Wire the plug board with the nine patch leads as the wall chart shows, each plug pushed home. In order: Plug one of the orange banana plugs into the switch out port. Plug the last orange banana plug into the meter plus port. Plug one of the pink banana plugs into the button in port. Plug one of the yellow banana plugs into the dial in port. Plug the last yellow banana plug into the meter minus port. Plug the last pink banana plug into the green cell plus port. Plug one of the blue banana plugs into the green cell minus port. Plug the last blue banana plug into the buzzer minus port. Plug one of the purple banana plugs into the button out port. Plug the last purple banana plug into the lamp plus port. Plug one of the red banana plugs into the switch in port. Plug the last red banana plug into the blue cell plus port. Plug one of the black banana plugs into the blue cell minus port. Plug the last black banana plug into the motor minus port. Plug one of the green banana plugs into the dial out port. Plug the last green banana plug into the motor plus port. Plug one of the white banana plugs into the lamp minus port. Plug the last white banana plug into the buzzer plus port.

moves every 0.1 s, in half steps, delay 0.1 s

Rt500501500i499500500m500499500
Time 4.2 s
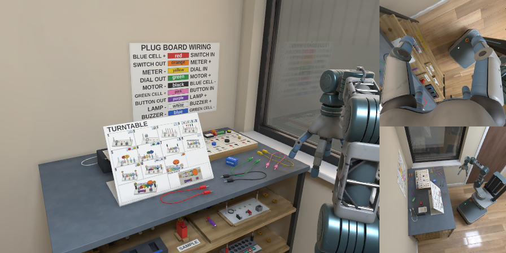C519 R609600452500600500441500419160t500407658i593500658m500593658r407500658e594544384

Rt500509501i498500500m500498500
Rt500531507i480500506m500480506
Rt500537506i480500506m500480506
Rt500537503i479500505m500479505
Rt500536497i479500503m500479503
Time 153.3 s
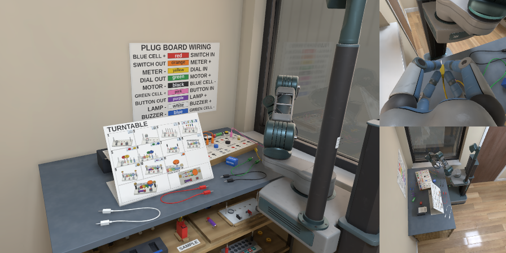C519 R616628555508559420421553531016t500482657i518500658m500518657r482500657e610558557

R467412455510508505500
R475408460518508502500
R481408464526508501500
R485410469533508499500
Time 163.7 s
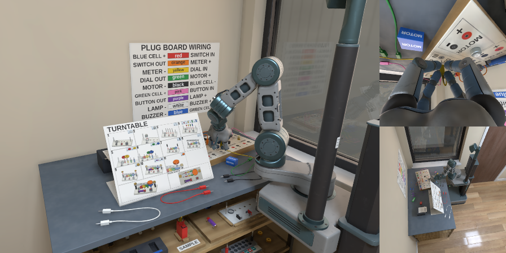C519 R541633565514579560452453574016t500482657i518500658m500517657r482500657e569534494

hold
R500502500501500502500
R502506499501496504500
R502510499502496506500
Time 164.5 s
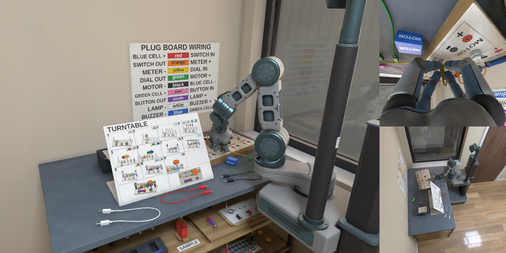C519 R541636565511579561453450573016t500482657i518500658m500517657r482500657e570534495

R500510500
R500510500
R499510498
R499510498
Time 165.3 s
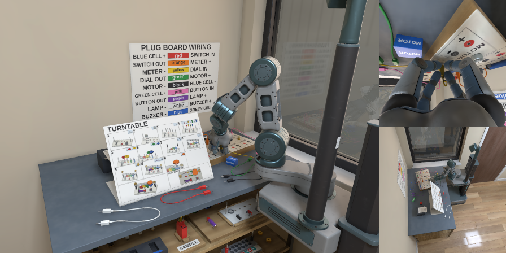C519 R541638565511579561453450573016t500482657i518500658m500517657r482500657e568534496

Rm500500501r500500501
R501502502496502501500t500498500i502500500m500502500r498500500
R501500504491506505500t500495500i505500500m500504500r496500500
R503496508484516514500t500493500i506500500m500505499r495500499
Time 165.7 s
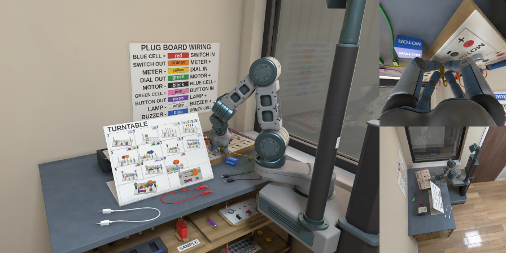C519 R541638565511580559454451574019t500481657i519500658m500520658r479500658e568534496

R503492509474526522500t500495500i505500500m500506499r495500499
R505490513463538528500m500504500r497500500
R504490518456546531500m500501500r499500500
R505494519451552528500
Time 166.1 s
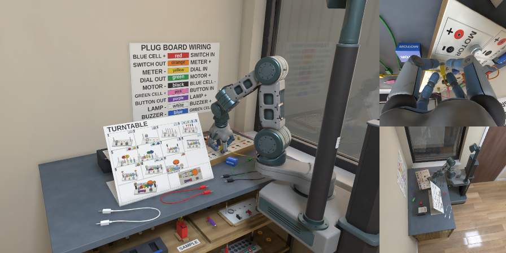C519 R542637566508592539479463591031t500476657i524500658m500525657r475500657e574533499

R507498519449554525500r501500500
R506500517455548516500
R507500512465538510500
R503502508481522505500
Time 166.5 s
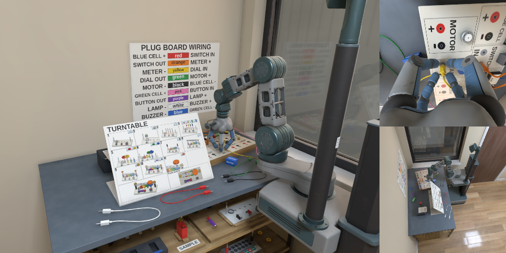C519 R542637569502600506517494598030t500475658i525500658m500524657r475500657e576534512

R501502504492508503500
R500500500
hold
Rt500505500i495500500m500496500r505500500
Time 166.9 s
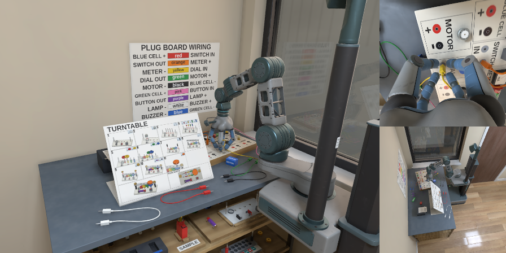C519 R543637569500600500524500597030t500475657i525500658m500524657r475500657e576535517

hold
Rt500505500i495500500m500496500
Rt500505500i494500500m500496500r505500500
Rt500505500i495500500m500496500r505500500
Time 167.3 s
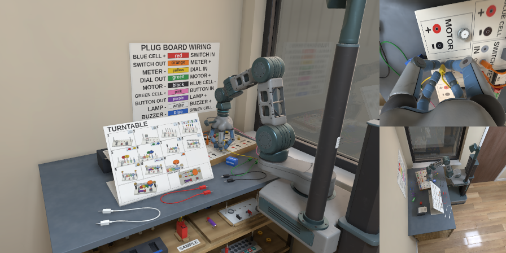C519 R543637569500600500524500597021t500481658i520500658m500521657r480500657e576535517

Rt500505500i494500500m500496500r505500500
Rt500505500i494500500m500495500r505500500
Rt500505500i494500500m500495500r501500500
Rt500500499i494500500m500495500r499500500
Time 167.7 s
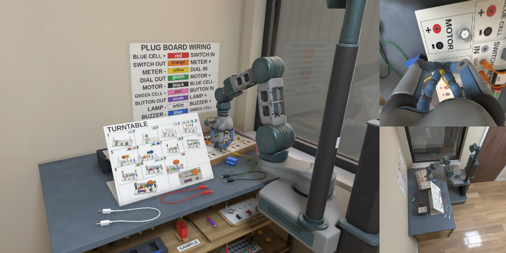C519 R543637569500600500524500597011t500486658i514500658m500516657r484500658e576535517

R500502500t500499499i499500499m500497500
Rt500514493i481500489m500482490r520500490
Rt500524486i468500476m500469478r534500478
Rt500525485i466500474m500467475r536500475
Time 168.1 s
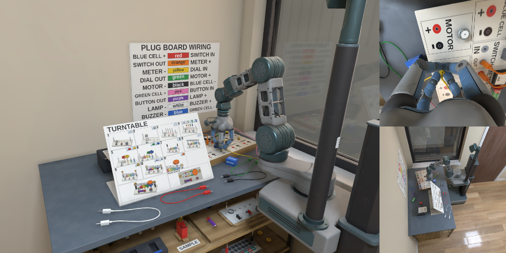C519 R543637569500600500524500597007t500488657i511500658m500513657r485500657e576535517

Rm500468476
Ri467500475r534500476
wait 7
R498506501
R498510501
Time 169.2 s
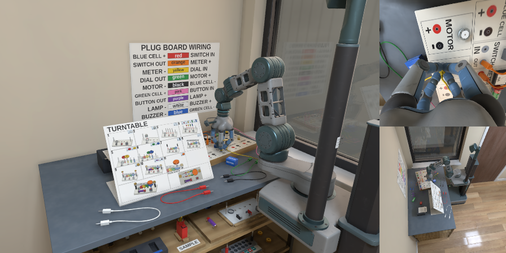C519 R543637569500600500524500597005t500488657i510500657m500513657r486500657e576535517

R498514501t500524484i465500473m500466475r536500474
R498516501t500527481i462500468m500463470r540500469
R497520499t500530478i458500463m500460465r543500464
R499518498t500531478i457500461m500458463r544500462
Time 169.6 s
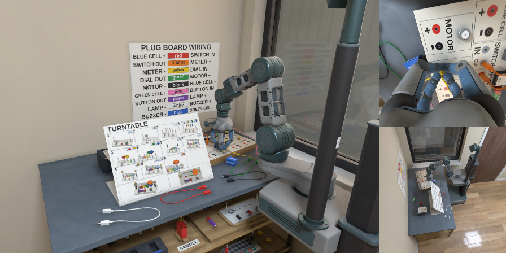C519 R542638569500600500524500597005t500489657i510500657m500513657r486500657e575536518

R500516500
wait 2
R500512500t500527481i461500466m500462468r540500467
R500510500t500512491i480500484m500479484r523500484
R500508500t500494499i505500497m500503497r499500497
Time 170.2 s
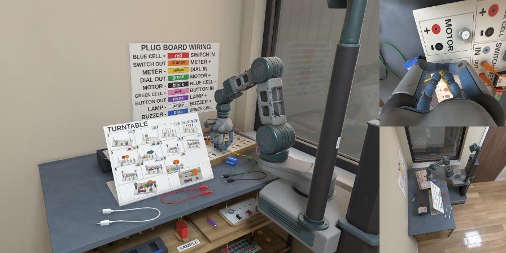C519 R542639569500600500524500597005t500489656i510500657m500513657r486500657e575536518

R499506498t500487501i514500501m500512501r489500501
R499502498t500486502i516500502m500513502r488500502
R500498500m500512503r489500502
R500496500t500497501i505500501m500505501r496500501
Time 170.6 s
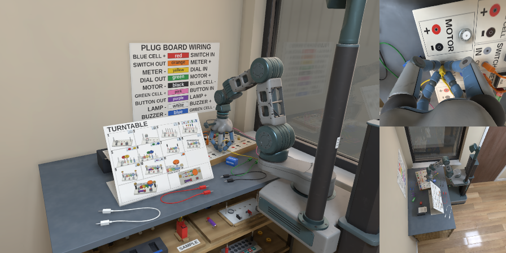C519 R542640569500600500524500597019t500480656i517500656m500518656r481500656e575536518

Rm500501500
R500496500t500501500i499500500m500499500r501500500
R500494500i499500500
R501488502m500499500
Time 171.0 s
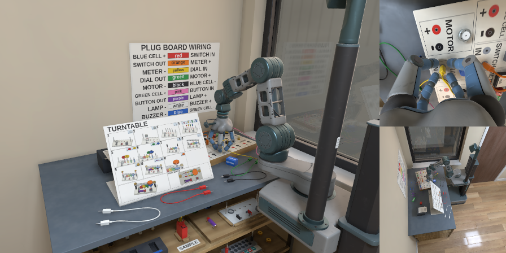C519 R542639569500600500524500597032t500475658i526500658m500526657r475500658e575536517

R500478500
R500462500
R500444500
R500422500
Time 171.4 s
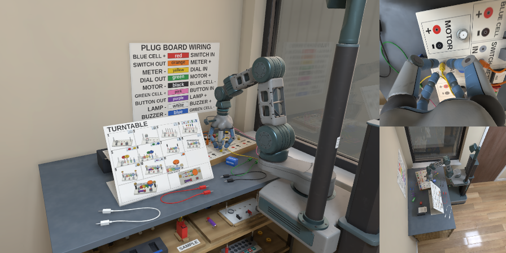C519 R542634569500600500524500597031t500475657i525500658m500525657r475500658e576535515

R500406500
R500400500
R500406500
R500428500
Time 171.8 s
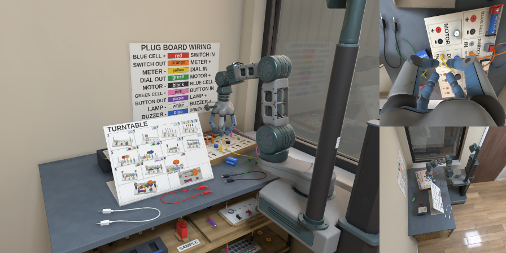C519 R542615569500600500524500597031t500475657i525500658m500525657r475500658e580533510

R500454500
R500478500
hold
hold
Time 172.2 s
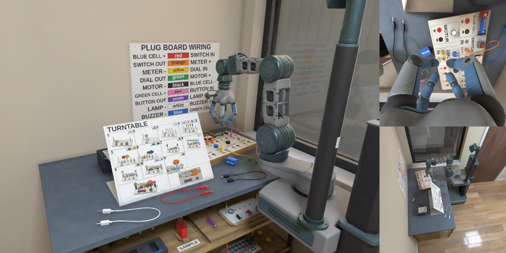C519 R542604569500600500524500597031t500475657i525500658m500525657r475500658e582533509

R501500502
R504500501500496500500
R524502496497482497500
R551504488494466494500
R585508482488446491500
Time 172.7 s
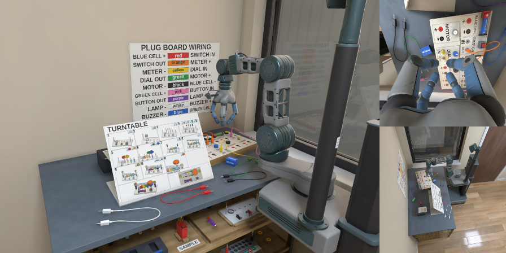C519 R544604569501600499518500598031t500475657i525500658m500525657r475500658e582533509

R608508476484430491500
R622510473483422493500
R626514472483418493500
R618528473480412490500
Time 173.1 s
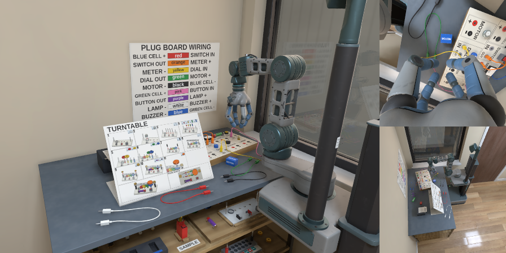C519 R565606564508599492472510596031t500475657i525500658m500525657r475500658e593533506

R602542476478408487500
R575556484474408480500
R551562488472408474500
R529566492466410470500
